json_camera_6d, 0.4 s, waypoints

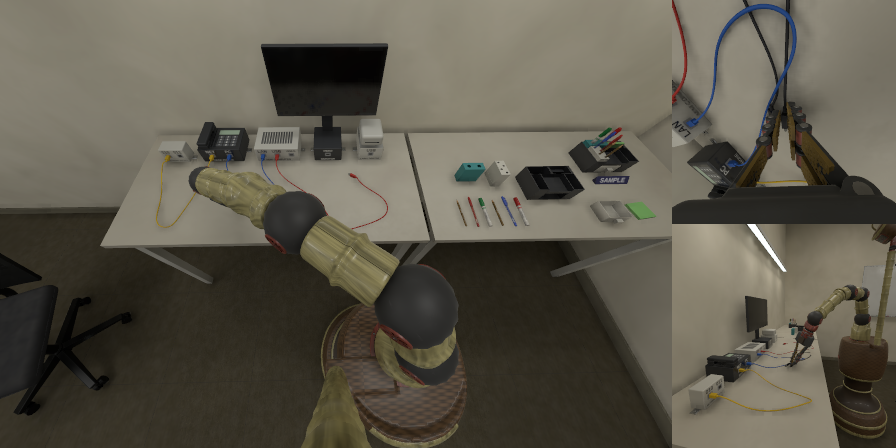R -389 -97 920, -5 10 99, -42 90 -11, 10. Base. Camera 801, 1 -48 -88
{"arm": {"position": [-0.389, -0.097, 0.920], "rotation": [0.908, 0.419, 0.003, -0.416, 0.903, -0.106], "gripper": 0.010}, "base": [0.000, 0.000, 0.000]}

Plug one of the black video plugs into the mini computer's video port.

{"arm": {"position": [-0.358, -0.116, 0.885], "rotation": [0.826, 0.558, -0.077, -0.557, 0.789, -0.259], "gripper": 0.001}, "base": [0.000, 0.000, 0.000]}
